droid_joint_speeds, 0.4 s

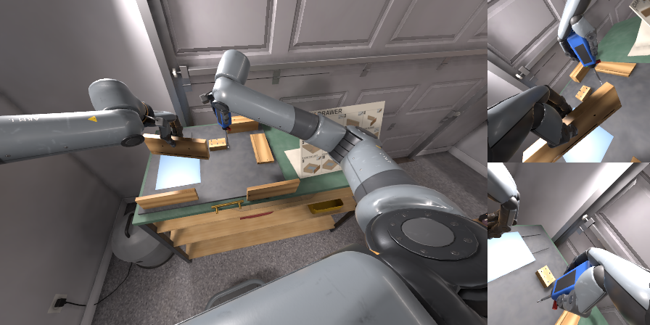R joints 56 48 -43 107 44 -85 44, 651 -126 293, 6 -10 -99, 98 21 4, 37, tips 17 20 123, 26 71 125, 6 76 124, -14 68 122. L joints 101 65 -99 115 73 -43 52, 603 56 267, 0 0 -100, -86 51 0, 11, tips 17 -34 123, 25 -62 124, 6 -61 124, -14 -60 121. Torso joints 723. Base. Camera 128 -26 635, 62 -22 -75, -33 -94 0

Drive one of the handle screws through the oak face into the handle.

[-0.19, 0.11, -0.03, 0.24, -0.32, 0.11, 0.14, 0.77, 0.000, 0.000, 0.000, 0.000, 0.000, 0.000, 0.000, 0.000, 0.000, 0.000, 0.000, 0.000, 0.00, -0.02, 0.00, -0.03, 0.01, 0.00, -0.01, 1.00, 0.000, 0.000, 0.000, 0.000, 0.000, 0.000, 0.000, 0.000, 0.000, 0.000, 0.000, 0.000, 0.000, 0.001, 0.000, -0.002]
